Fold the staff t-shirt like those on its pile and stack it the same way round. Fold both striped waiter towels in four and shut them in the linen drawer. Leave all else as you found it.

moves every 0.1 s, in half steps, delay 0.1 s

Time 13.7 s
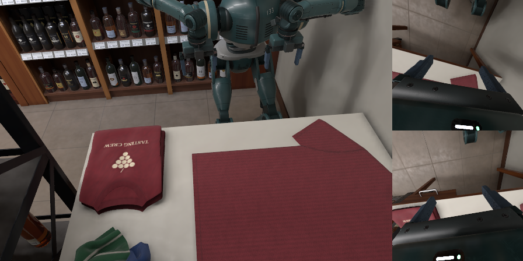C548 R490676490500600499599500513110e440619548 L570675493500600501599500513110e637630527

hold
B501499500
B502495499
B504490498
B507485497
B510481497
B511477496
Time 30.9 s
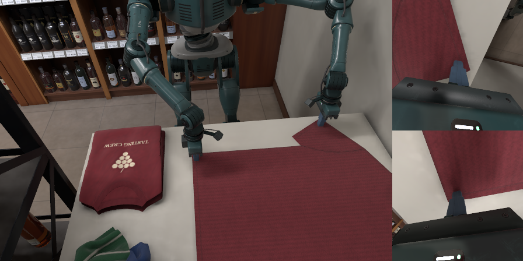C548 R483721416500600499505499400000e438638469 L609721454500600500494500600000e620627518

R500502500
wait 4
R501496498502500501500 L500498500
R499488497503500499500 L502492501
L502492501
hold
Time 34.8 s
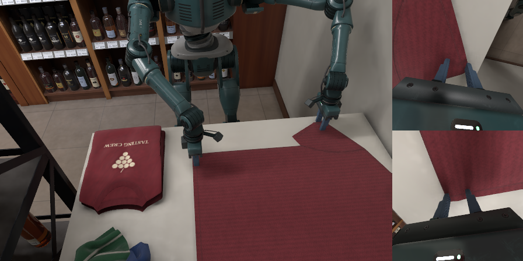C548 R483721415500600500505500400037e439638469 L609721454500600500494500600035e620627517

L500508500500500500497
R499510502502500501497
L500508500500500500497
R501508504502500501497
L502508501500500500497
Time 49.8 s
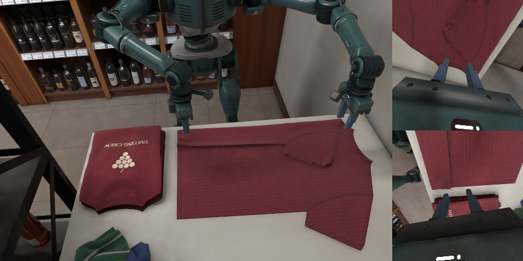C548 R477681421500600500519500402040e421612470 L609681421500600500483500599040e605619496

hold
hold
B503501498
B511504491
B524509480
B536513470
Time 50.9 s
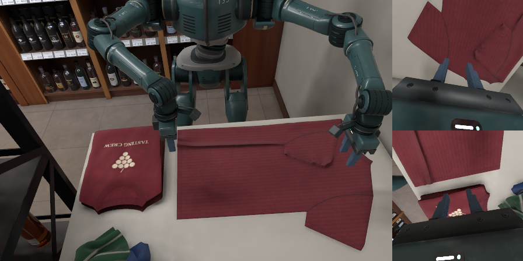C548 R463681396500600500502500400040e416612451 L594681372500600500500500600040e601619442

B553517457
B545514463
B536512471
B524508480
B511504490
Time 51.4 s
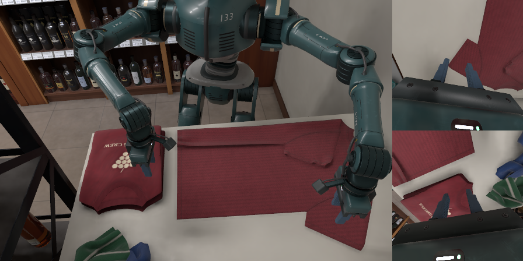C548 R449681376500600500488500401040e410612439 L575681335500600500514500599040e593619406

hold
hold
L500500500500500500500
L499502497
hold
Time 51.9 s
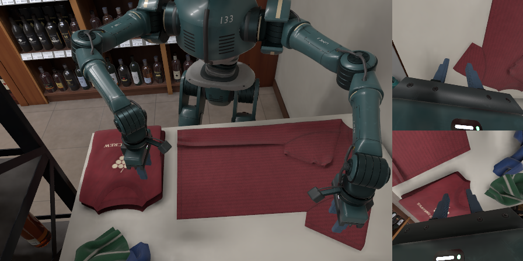C548 R448681376500600500487500401040e410612439 L574681333500600500515500599040e592619406

hold
hold
R500506500e500506500 L500506500e500506500
R500520500e500520500 L500522500e500520500
R500538500e500536500 L500538500e500536500
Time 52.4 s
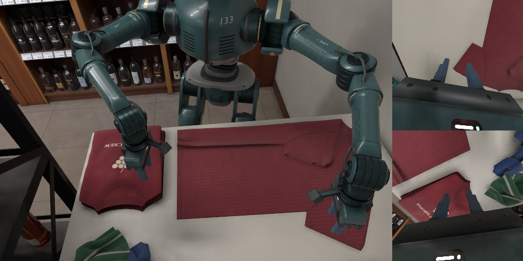C548 R448684376500600500487500401040e410614439 L574684333500600500515500599040e592621406

R500550500e500546500 L500548500e500546500
R500554500e500550500 L500554500e500550500
R500550500e500548500 L500550500e500548500
R500544500e500546500 L500544500e500544500
R500532500e500540500 L501532498e500540500
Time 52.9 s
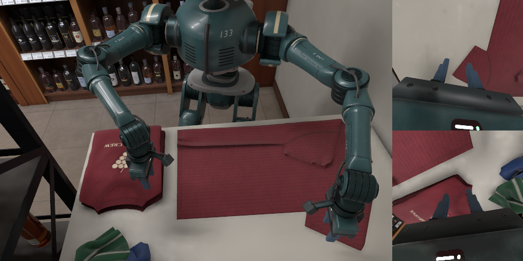C548 R448697376500600500487500401040e410627439 L574697333500600500515500599040e592633406

R500516500 L500516500
L500502500
hold
L500502500
hold
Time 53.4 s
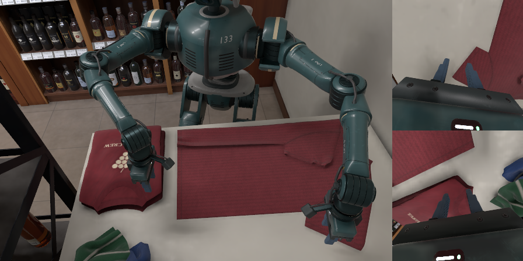C548 R448699376500600500487500401040e410629439 L574699333500600500515500599040e592636406

hold
R512504495500498500500 L514504502500496500500
R527512488500494500500 L532510506500492500500
R549518478500488500500 L556520509500488500500
R563524472500486500500 L574526513500486500500
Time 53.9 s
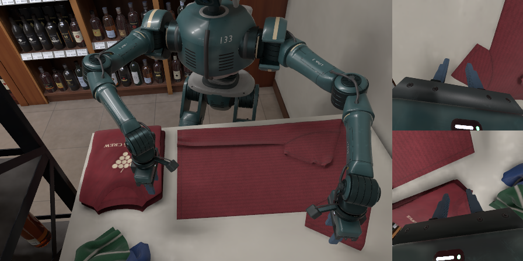C548 R456701372500600500493500400040e415631436 L582702335500600500508500600040e596637407

R571526468500484500500 L581528515500482500500
R571528468500484500500 L581528515500482500500
R559522473500486500500 L570522512500484500500
R544516480498490499500 L552516508500488500500
R525510489498494499500 L527510507
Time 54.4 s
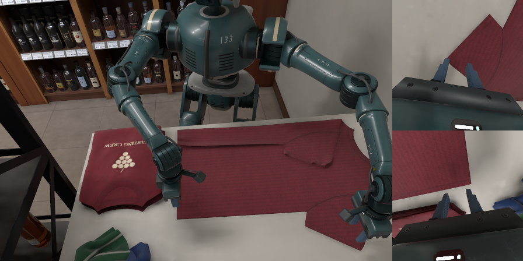C548 R471707366500600500505500400040e433638430 L600707338500600500495500600040e604640412

hold
L500500500
hold
R500500500500500500496 L500500500500500500496
R500508500 L500508500
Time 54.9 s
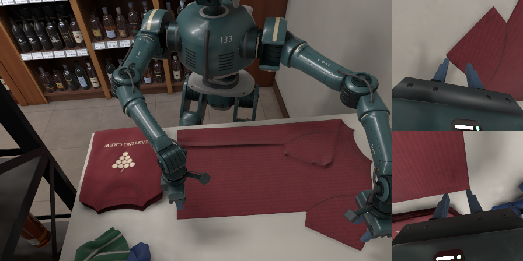C548 R471708365500600500506500400036e435638429 L601708338500600500495500600036e604641412

R501520498 L499518497
R501536498 L497532497
R501546498 L497544497
R501542496 L499540497
R501532496 L499530497
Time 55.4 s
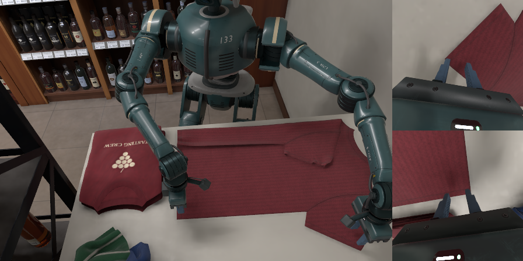C548 R471717365500600500506500400036e437644429 L600716337500600500495500600036e602645411

R500516500 L501516498
R500506500 L501506498
hold
R500500500
hold
R500508500500502500500 L501510503
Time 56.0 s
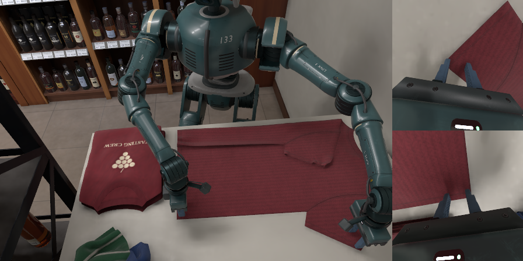C548 R471719365500600500506500400036e438645429 L600718337500600500495500600036e601646410

R502518501 L501522503501498498500
R502520501 L502522501
R500514500 L500512500500500500500
R500512500 L500512500
R500510500 L500510500
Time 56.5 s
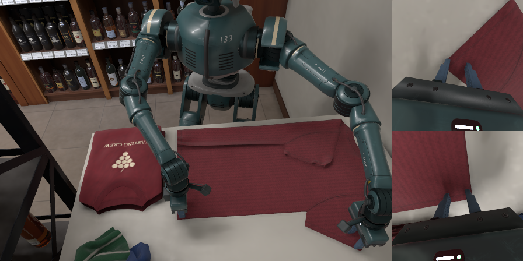C548 R472721365500600500505500400036e439647429 L600721337500600500494500600036e600647410

hold
R500508500
L500508500
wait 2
R500508500500500500497 L500508500500500500497
hold
R500508500500500500497
L500508500503500499497
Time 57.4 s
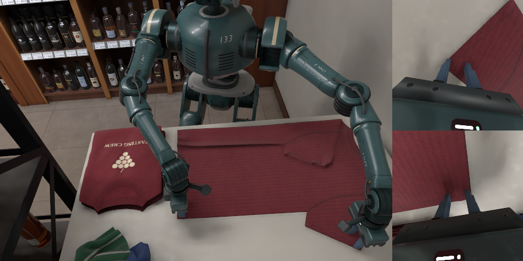C548 R472721365500600500505500400031e438647429 L600721337500600499494501600033e601647410

R500508500500500500497
L500508500500502500497
R500506500502500501497
L500508500500500500497
R500508500500500500497
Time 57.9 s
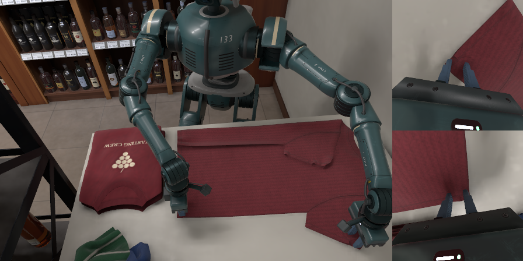C548 R472721365500600500505500400026e439647429 L600721337500600499494501600026e601647410

L502508501502500501497
R500508500500500500497
L500508500501500498497
R498508499500500500497
L500508500500500500497
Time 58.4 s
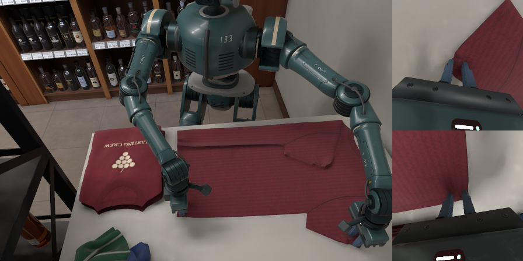C548 R472721365500600500505500400019e438647429 L600721337500600500494500600021e601647410

R500508500500500500497
L500510500502502501497
R499508497502500501497
L500508500501500498497
R500508500500500500497
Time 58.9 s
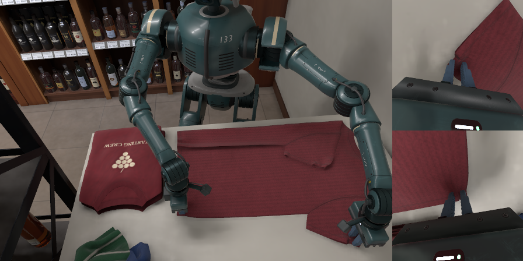C548 R472721365500600500505500400014e439647429 L600721337500600500494500600014e601647410

L500508500502500501497
R500508500500500500497
L500508500500500500497
R500508500500498500497
L502508501501500498497
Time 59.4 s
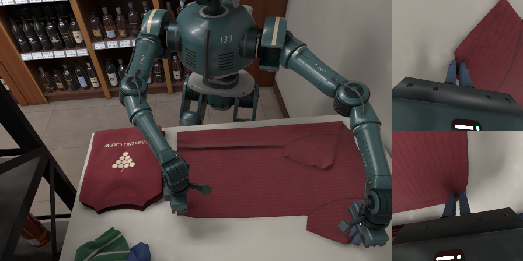C548 R472721365500600500505500400006e438647429 L600721337500600499494501600008e601647410

R498508499502500501500
hold
L500510500502502501500
L500508500
L502508501502500501507
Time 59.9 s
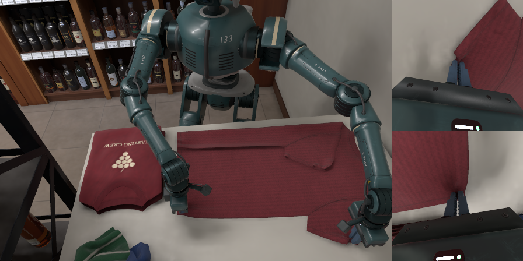C548 R472721365500600500505500400006e439647429 L600721337500600500494500600004e600647410

hold
hold
L500508500501500498500
hold
hold
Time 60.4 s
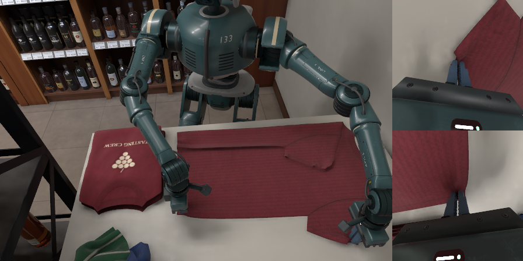C548 R472721365500600500505500400006e439647429 L600721337500600500494500600005e600647410

R499502502 L501498504
R499494504500500500500 L501484509
R498486508 L501468515500502500500
R499478510 L499454523
R499478510496500499500 L500452527
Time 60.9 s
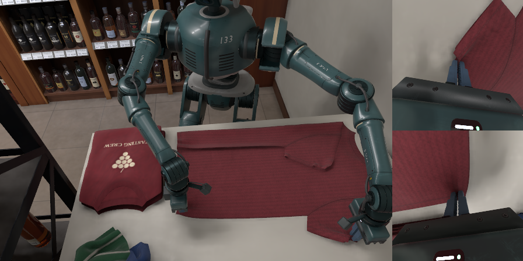C548 R472719366500600500505500400006e436644429 L601716340501600500495500600005e606643414

R499482508494500500500 L499454529
R497486510496500501500 L499454531
R499486510496500501500 L498454533
R499486510496500499500 L500456534
R500486513496500499500 L500458534
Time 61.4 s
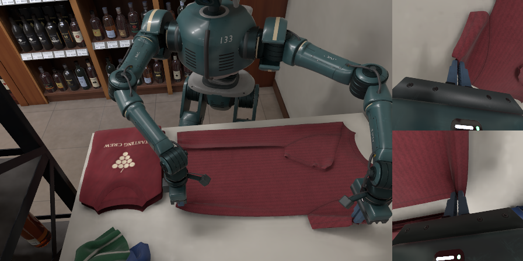C548 R471714369500600495505495400006e429640431 L600702349500600500495500600005e616638422

R498486512496500501500 L499460535
R498488512494500500500 L499462537
R498490512494500500500 L498464539
R498490514494500500500 L497466541500500500500
R498490514494500500500 L499470544498500499500
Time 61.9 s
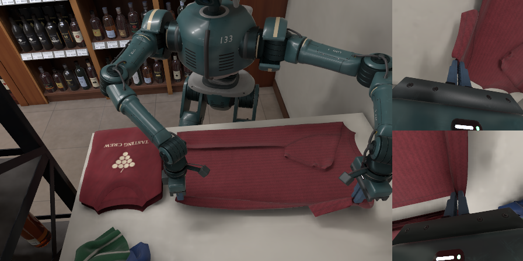C548 R471711372500600490506490401006e424636432 L600693358500600500495500600005e623636431

R500492515492500499500 L498472546496500501500
R500492515492500499500 L499474548
R500492515492500499500 L499474548498500499500
R497492516492500499500 L498476547498500499500
R499494516492500499500 L498478547498500499500
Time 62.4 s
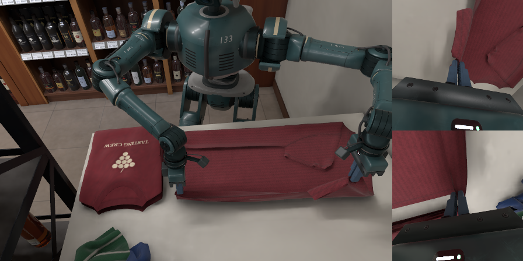C548 R471709376501598483505483402005e418632435 L599685371501600496495504600005e630637443

R499494516494500500500 L499480550498500499500
R499496516494500500500 L498484552498500499500
R497496516492500499500 L498488552497500501500
R499498516490500499500 L498494554497500501500
R499500516492500499500 L498504554500500500500e511520543
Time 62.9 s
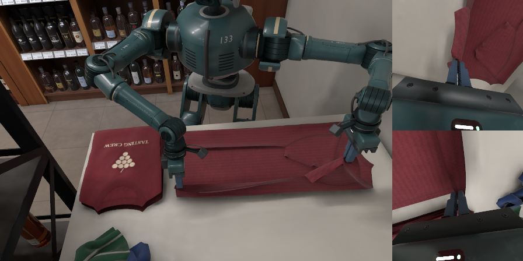C548 R471707381501597474505474404005e413630437 L599681386501600493495507600005e634640455

R499504516492500499500 L498510554e508520540
R500506515492500499500 L496518551e506520540
R498506514492500499500 L497522549502500501500
R498508514492500499500 L498528547504500501500
R500508515492500499500 L498530547
